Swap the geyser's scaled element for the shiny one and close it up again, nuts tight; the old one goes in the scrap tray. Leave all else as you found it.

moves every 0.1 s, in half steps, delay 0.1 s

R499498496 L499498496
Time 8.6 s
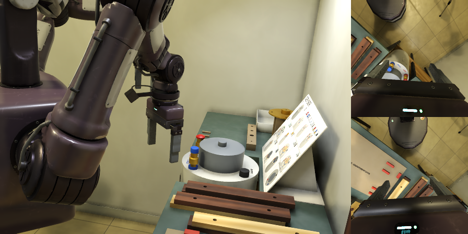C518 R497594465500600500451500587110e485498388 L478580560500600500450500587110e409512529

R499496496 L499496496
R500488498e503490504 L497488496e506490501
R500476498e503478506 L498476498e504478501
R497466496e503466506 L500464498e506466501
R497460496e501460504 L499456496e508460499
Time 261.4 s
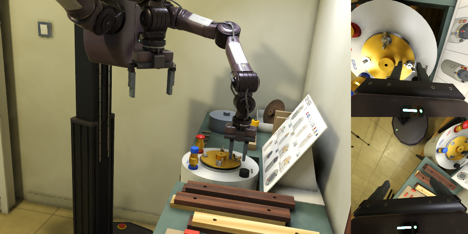C518 R486570512500600499588501547110e418488486 L566640563500600500598500479032e554532626

hold
L498498500500508500500
L498498500500546500500
L498498500500588500500
L498498500500606500500e495472479
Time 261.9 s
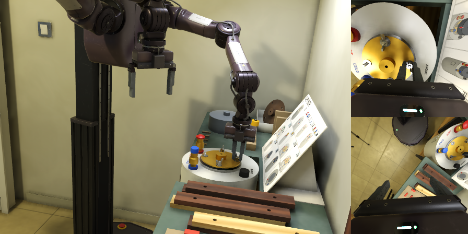C518 R486570513500600499588501547110e418488486 L566640563500600500594500465015e554531625

L498498500500608500500
L498498502500608500500
L498498502500602500500e496492488
L498498502500564500500
L498498502500526500500
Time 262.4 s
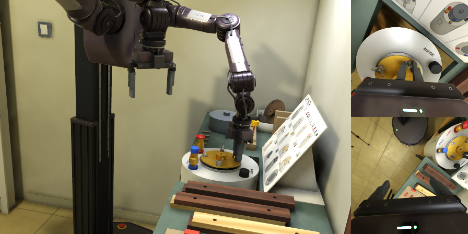C518 R486570512500600499588501547110e418488486 L566640562500600500523500403015e553525621

hold
hold
L498498502500504500522
hold
hold
hold
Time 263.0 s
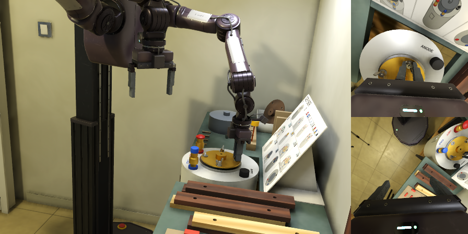C518 R486570512500600499588501547110e418488486 L566640562500600500513500401019e553525621

hold
hold
L499498504
L499488504
L499478504
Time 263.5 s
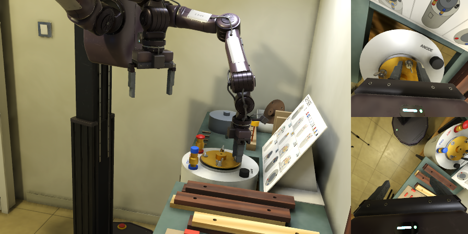C518 R486570512500600499588501547110e418488486 L566639562500600500512500401037e553525621

L498472502
L499470504498498500500
L499468518500490500500
L499468536500478500500
L497480563500470500500
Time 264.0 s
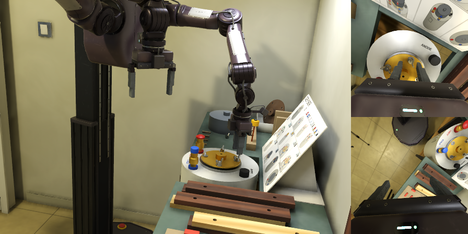C518 R486570512500600499588501547110e418488486 L566632565500600500517500402037e555520625

L494492586500468500500
L493498592500466500500
L493500592498466502500
L495502592500466502500
L497502591500466500500e505494578
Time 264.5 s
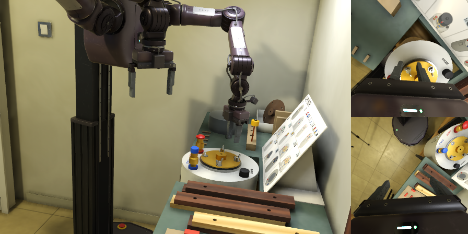C518 R486570513500600499588501547110e418488486 L565630588500600500548500412037e560518647

L501502591500466500500
L505504590500466500500e492510586
L508506594500466500500e485520593
L510506594500466500500
L511506591500466500500
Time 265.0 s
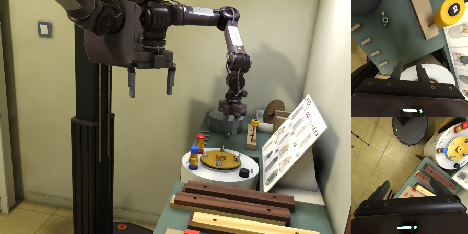C518 R486570513500600499588501547110e418488486 L566631613500600499574499433037e559519672

L509508590502466502500
L509508590500466502500
L511508587500466500500e462512572
L510514581500466500500
L508522572500468500500
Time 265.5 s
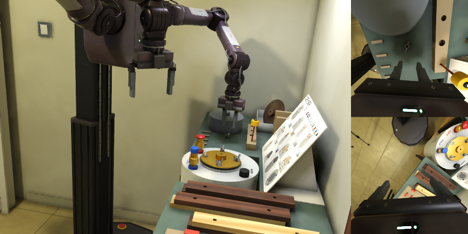C518 R486570513500600499588501547110e418488486 L569634637500600500592500460037e549521693

L504532542502472500500
L500540514502478500500
L500526500
L500506498500498498500
L498498498
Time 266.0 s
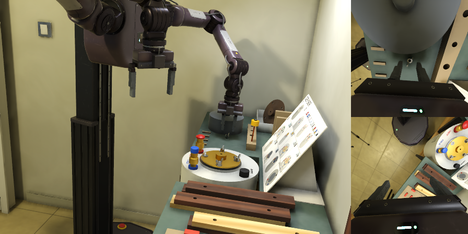C518 R486570513500600499588501547110e419488486 L570642645500600500598500479037e546525698

hold
hold
hold
L498516502
L498532502
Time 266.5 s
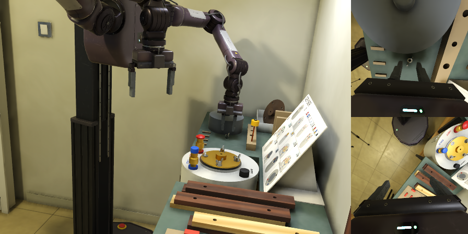C518 R486569513500600499588501547110e418488486 L570642645500600500598500479037e546525698

L498534502
L498528502
L498520500
L498512500
L498504500
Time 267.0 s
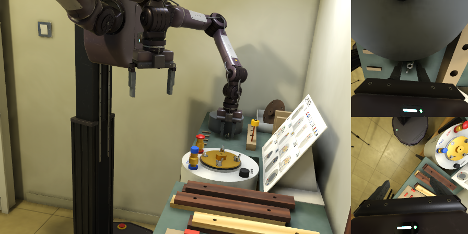C518 R486569513500600499588501547110e418488486 L570650645500600500598500479037e548528695

hold
L498500500500500500462
hold
hold
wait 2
L498498502
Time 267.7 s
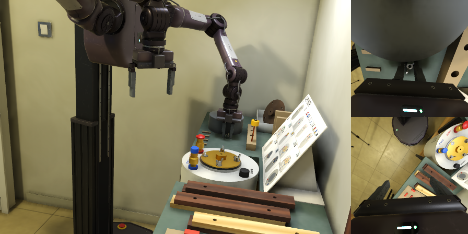C518 R486569513500600499588501547110e418488486 L570651645500600500598500479016e548529694

hold
hold
hold
L498472500
L497446496
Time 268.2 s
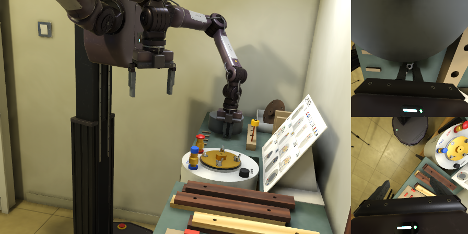C518 R486569513500600499588501547110e418488486 L569650645500600500598500478015e548529695

L493430479500496500500e499472506
L485430456500494500500
L479450428500490500500
L473474411500488502500
L472486403500488502500
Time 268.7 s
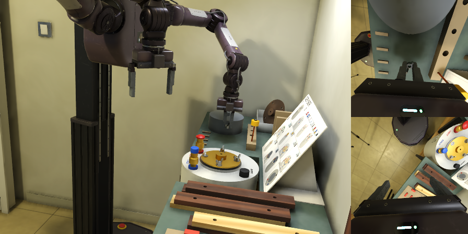C518 R486569513500600499588501547110e419488486 L566634633500600500599500485015e549523695

L472486401500486500500e537506420
L472486403500486500500
L470486405500486500500
L470488403500486500500
L472490403500488500500
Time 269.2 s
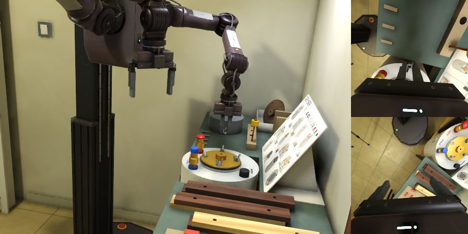C518 R486569513500600499588501547110e418488486 L559631606500600500600500498015e558526673

L472494403498486500500e509508406
L470496405498486498500e502508405
L459498415500486498500
L445500427500488500500
L439498442498488500500
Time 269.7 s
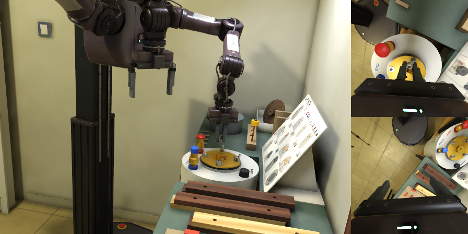C518 R486570512500600499588501547110e418488486 L550630580500600500599500511015e560530648

L439500458498490500500
L451506469500492500500
L465516479500494500500
L480522489
L494524499
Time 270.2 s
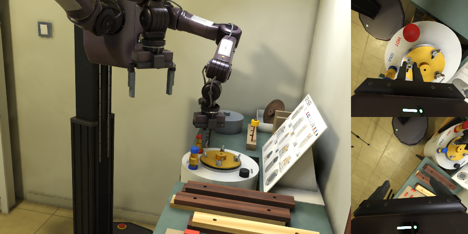C518 R486570512500600499588501547110e418488486 L537633569500600500598500519015e556535635

L499516504
L501504504
hold
hold
L498502502
L498506502
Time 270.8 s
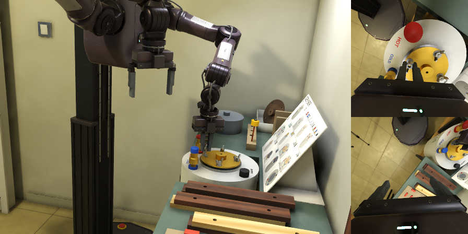C518 R486570512500600499588501547110e418488486 L537636569500600500598500519015e556537634

L498508502
L500508502
L501510504
L499512504
L498506502
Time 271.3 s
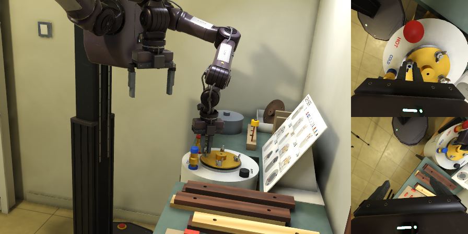C518 R486570512500600499588501547110e418488486 L537638569500600500598500519015e555538634

hold
hold
L498500502500546500500e500482486
L498500502500584500523
L498500502500560500500
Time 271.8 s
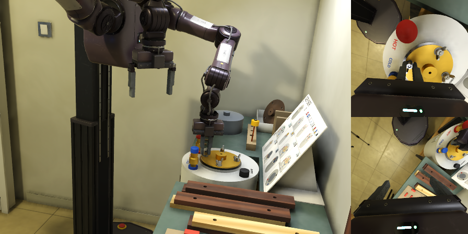C518 R486569512500600499588501547110e418488486 L537639569500600500600500495015e555537633

L498500502500520500500
hold
L498500502500500500500
hold
hold
